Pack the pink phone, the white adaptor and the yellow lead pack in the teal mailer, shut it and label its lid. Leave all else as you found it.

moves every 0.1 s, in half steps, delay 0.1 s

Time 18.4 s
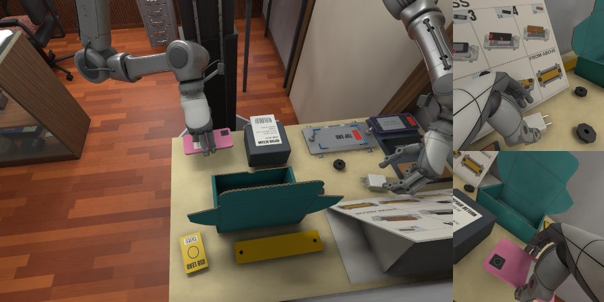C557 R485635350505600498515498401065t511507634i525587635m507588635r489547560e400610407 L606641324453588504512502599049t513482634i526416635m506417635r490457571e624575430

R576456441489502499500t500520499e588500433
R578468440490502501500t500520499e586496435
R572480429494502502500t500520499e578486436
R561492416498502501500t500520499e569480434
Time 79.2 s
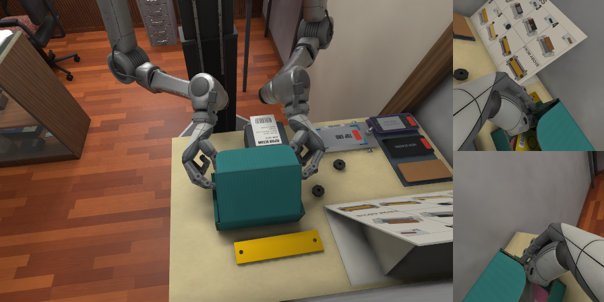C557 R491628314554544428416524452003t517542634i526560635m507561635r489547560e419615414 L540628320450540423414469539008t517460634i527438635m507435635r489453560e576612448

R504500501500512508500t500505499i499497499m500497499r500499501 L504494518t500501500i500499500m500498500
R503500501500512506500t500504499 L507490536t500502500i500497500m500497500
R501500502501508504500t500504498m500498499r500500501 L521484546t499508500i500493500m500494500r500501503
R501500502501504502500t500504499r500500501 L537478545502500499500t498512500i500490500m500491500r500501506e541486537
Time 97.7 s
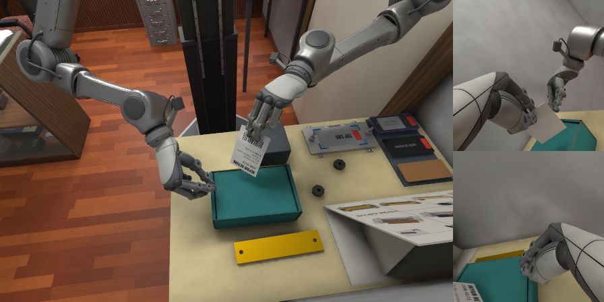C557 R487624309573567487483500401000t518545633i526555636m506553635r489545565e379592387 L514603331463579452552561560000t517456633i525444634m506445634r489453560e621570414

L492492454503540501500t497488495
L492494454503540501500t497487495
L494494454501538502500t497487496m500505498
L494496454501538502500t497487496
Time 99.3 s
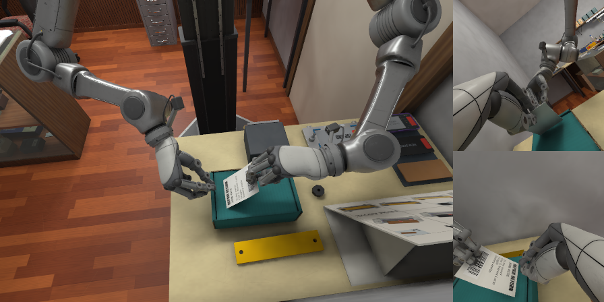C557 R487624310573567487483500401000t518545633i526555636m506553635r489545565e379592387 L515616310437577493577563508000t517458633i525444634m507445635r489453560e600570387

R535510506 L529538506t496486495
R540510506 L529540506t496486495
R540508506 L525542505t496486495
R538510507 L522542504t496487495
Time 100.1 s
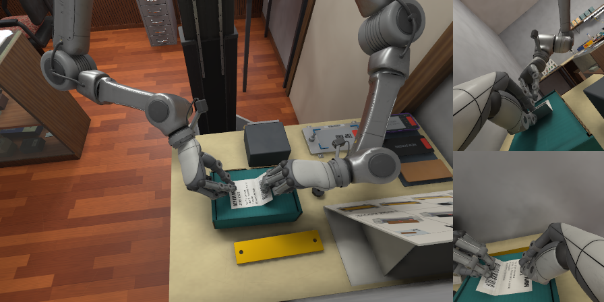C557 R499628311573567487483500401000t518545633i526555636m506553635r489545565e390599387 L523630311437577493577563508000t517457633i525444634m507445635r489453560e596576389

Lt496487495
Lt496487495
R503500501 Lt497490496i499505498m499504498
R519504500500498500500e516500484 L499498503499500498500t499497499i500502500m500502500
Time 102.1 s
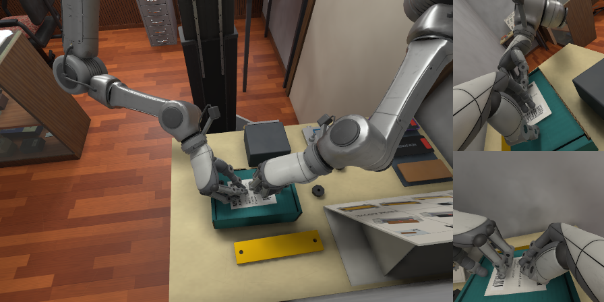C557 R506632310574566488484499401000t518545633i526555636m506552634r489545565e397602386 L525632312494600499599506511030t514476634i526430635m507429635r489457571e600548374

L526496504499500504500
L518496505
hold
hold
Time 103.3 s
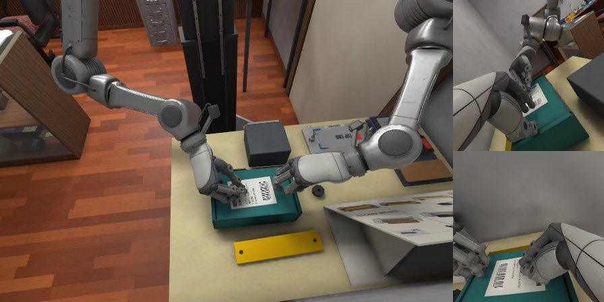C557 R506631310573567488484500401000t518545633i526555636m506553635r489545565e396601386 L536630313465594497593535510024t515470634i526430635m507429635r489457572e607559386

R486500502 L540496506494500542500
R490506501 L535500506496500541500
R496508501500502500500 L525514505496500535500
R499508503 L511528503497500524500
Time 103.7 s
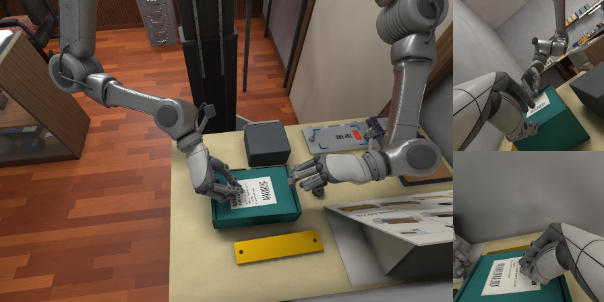C557 R503631310573567488484500401000t518545633i526555636m506553635r489545565e394601386 L543629313440580494579561508024t515470634i526430635m507429635r489457572e605570392

R501508502 L494530502498500513500
R501510502e503498495 L481524500
R509510503 L484512501
R520510504 L492504500
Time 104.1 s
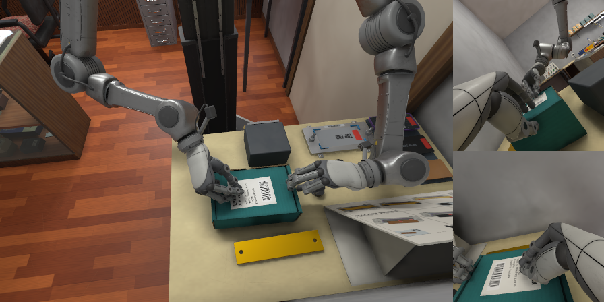C557 R504632310573567487483499401000t518545633i526555636m506552634r489545565e395601387 L541635313433574493574567507024t515470634i526430635m507429635r489457572e597577391

R532510507
R536508508
R538508507
R540508506 Lt500499501
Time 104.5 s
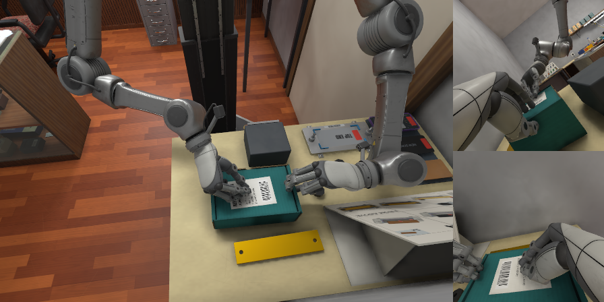C557 R509632311573567487483500401000t518545633i526555636m506550632r489545565e399602386 L541635313433574493574567507024t515470634i526430635m507429635r489457572e597577391

R544508507
R542508506e537508492
R540508506
R540508506
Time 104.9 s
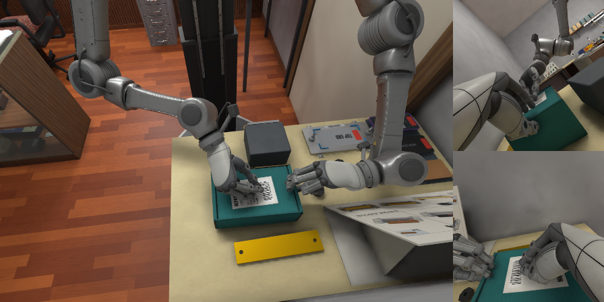C557 R517632311573567487483500401000t518545633i526555636m506550632r489545565e406604385 L542635313433574493574567507024t515470635i526430635m507429635r489457572e597577391

R540508506
R542508508 Lt500498499
R542508506
R540506506e536502493 Lt501497499
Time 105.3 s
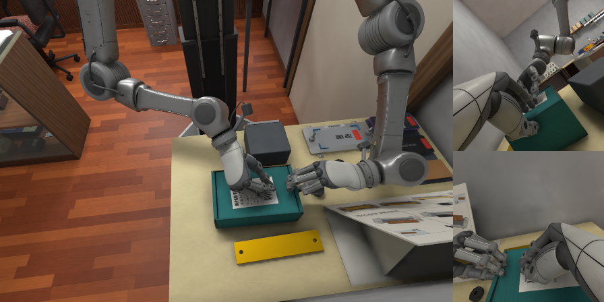C557 R525632312573567487483500401000t518545633i526555636m506549632r489545565e413606384 L542635313434574493574567508025t515470635i526430635m507429635r489457572e597577391

R525506505m500504503e523500495
R509508503
hold
hold
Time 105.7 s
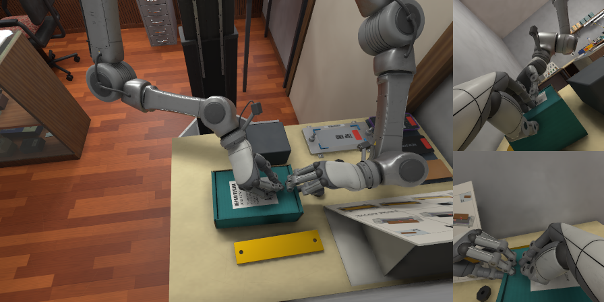C557 R529632313573567487483500401000t518545633i526555636m506550632r489545565e417606383 L542635313433574493574567507024t515470634i526430635m507429635r489457572e597577391

R490484503t500502499i499498499r500500501 L507468508t500499499i500498500m500498500
R476462503t499495501i500505501m501511504r500499502 L521438519t500503499i500494500m500495500
R453446511t497481501i501518501m501523503r500499504e450486488 L537418537t499508500i500491500m500491500
R431446520t495472500i501527500m500526501r500499505e429482495 L545416555t498512500i500489500m500490500
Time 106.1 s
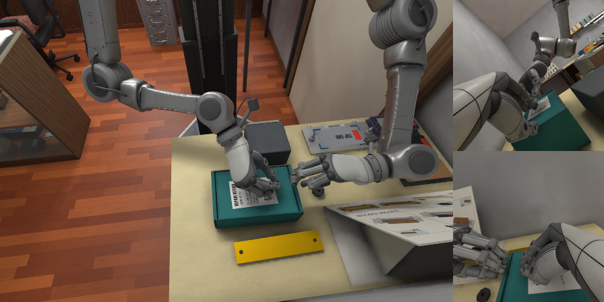C557 R526628313573567487483500401000t517542634i526558636m506558635r489544566e415605383 L545627315434575493574567507029t515471633i526426635m507426635r489457572e603574393

R417450524t496477499i500520499m500521499r500500504e420480504 L550414564t498511500i500490500m500490500
R417452522t498487499i499515499m500514499e419476509 L546418559t499507500
R417454522r500500501 L528448537
R417456522m500503500 L511480515
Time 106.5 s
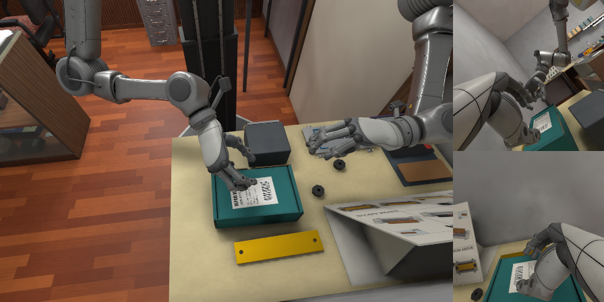C557 R510617317573567487483500401051t513516633i526584636m506584635r489544571e400602384 L555611327434575492574566507052t513483634i526415635m507415635r489457572e621564406

R416456520i500501500
R422456520t500500501e423462509
R450470514
hold
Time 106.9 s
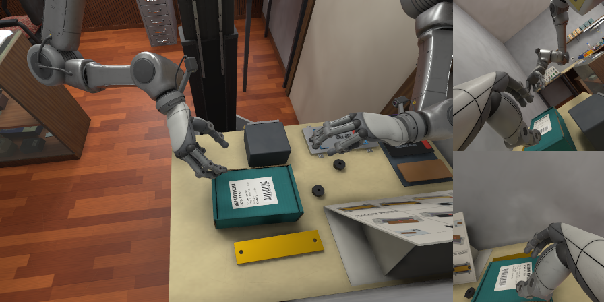C557 R494609322573567487483500401054t513515634i526586636m506586635r489544571e384595388 L555610327433574493574567507053t513484634i526414635m507414635r489457572e622563408

Rt500501500
R503500501
hold
hold
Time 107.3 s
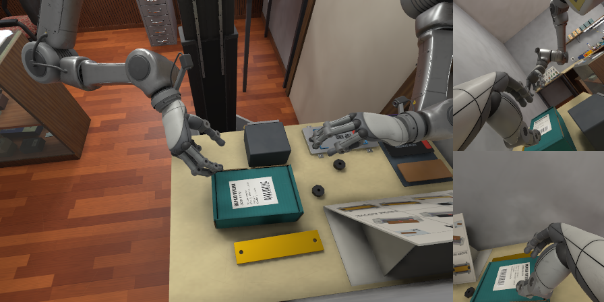C557 R493608322573567487483500401053t513516634i526586636m506586635r489544571e381594388 L555610327433574493574567507053t513484634i526414635m507414635r489457572e622563408

hold
hold
hold
hold
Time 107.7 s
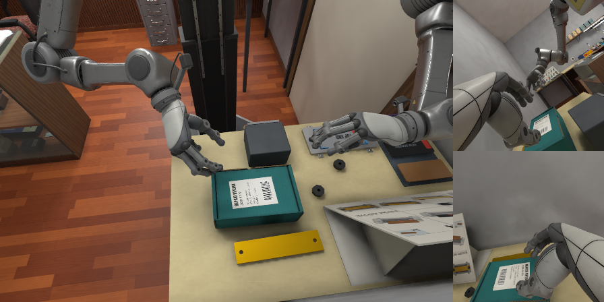C557 R493608322573567487483500401053t513516634i526586636m506586635r489544571e381594388 L555610327433574493574567507053t513484634i526414635m507414635r489457572e622563408

hold
hold
hold
hold
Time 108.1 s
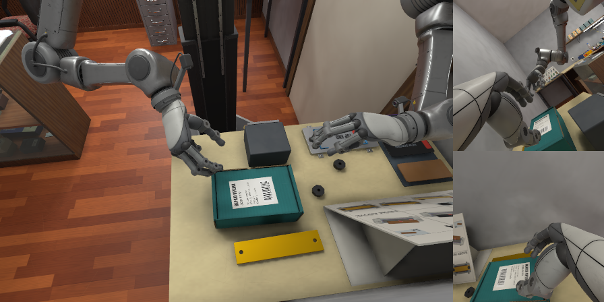C557 R493608322573567487483500401053t513516634i526586636m506586635r489544571e381594388 L555610327433574493574567507053t513484634i526414635m507414635r489457572e622563408

done
